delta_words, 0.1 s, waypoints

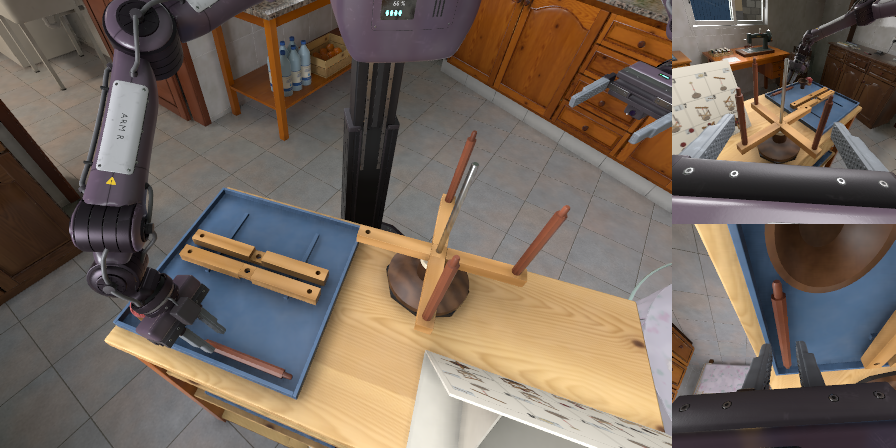R -221 618 238, 47 87 -16, 34 -1 94, 27. L 471 329 518, -87 26 -41, -43 0 90, 110. Base. Camera 690, 1 77 64, 100 -1 0

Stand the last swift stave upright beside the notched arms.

R right 14 down 43 near 6 ccw 1 close 5 L right 1 B500500500
